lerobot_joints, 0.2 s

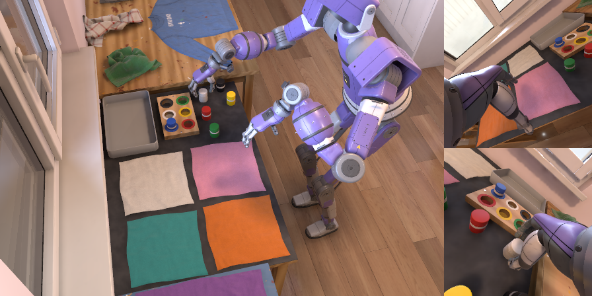R joints 37 36 -12 99 28 -68 16, 532 -295 33, 0 0 -100, 100 0 0, 52, tips 15 13 124, 24 81 126, 6 80 126, -10 40 66. L joints 62 42 -44 137 31 -104 60, 427 130 181, 0 0 -100, -100 0 0, 96, tips 15 12 123, 21 -106 124, 4 -106 125, -12 -107 122. Torso joints 455. Base. Camera 840 1077 1392, -17 -60 -78, -96 28 -1
{"right_j1.pos": 37.3, "right_j2.pos": 35.5, "right_j3.pos": -12.3, "right_j4.pos": 98.6, "right_j5.pos": 28.4, "right_j6.pos": -67.9, "right_j7.pos": 16.2, "right_grip.pos": 54, "right_thumb_x.pos": 14.8, "right_thumb_y.pos": 13.2, "right_thumb_z.pos": 124.0, "right_index_x.pos": 24.0, "right_index_y.pos": 80.7, "right_index_z.pos": 125.8, "right_middle_x.pos": 6.0, "right_middle_y.pos": 80.2, "right_middle_z.pos": 125.7, "right_ring_x.pos": -10.1, "right_ring_y.pos": 40.0, "right_ring_z.pos": 65.8, "left_j1.pos": 61.8, "left_j2.pos": 41.6, "left_j3.pos": -44.1, "left_j4.pos": 137.2, "left_j5.pos": 30.8, "left_j6.pos": -104.4, "left_j7.pos": 60.3, "left_grip.pos": 100, "left_thumb_x.pos": 15.1, "left_thumb_y.pos": 12.0, "left_thumb_z.pos": 123.1, "left_index_x.pos": 21.1, "left_index_y.pos": -105.7, "left_index_z.pos": 124.2, "left_middle_x.pos": 4.0, "left_middle_y.pos": -106.2, "left_middle_z.pos": 125.3, "left_ring_x.pos": -12.5, "left_ring_y.pos": -106.9, "left_ring_z.pos": 121.6, "t1.pos": 455.2, "forward.pos": 0.0, "left.pos": 0.0, "turn_left.pos": 0.0}

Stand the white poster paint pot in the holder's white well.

{"right_j1.pos": 37.2, "right_j2.pos": 35.3, "right_j3.pos": -12.5, "right_j4.pos": 98.1, "right_j5.pos": 28.2, "right_j6.pos": -67.4, "right_j7.pos": 16.1, "right_grip.pos": 55, "right_thumb_x.pos": 14.8, "right_thumb_y.pos": 13.1, "right_thumb_z.pos": 124.0, "right_index_x.pos": 24.0, "right_index_y.pos": 80.9, "right_index_z.pos": 125.8, "right_middle_x.pos": 5.9, "right_middle_y.pos": 80.2, "right_middle_z.pos": 125.7, "right_ring_x.pos": -10.1, "right_ring_y.pos": 39.9, "right_ring_z.pos": 65.9, "left_j1.pos": 61.8, "left_j2.pos": 41.6, "left_j3.pos": -44.1, "left_j4.pos": 137.2, "left_j5.pos": 30.8, "left_j6.pos": -104.3, "left_j7.pos": 60.2, "left_grip.pos": 100, "left_thumb_x.pos": 15.1, "left_thumb_y.pos": 12.0, "left_thumb_z.pos": 123.1, "left_index_x.pos": 21.1, "left_index_y.pos": -105.7, "left_index_z.pos": 124.2, "left_middle_x.pos": 4.0, "left_middle_y.pos": -106.2, "left_middle_z.pos": 125.3, "left_ring_x.pos": -12.5, "left_ring_y.pos": -106.9, "left_ring_z.pos": 121.6, "t1.pos": 455.2, "forward.pos": 0.0, "left.pos": 0.0, "turn_left.pos": 0.0}
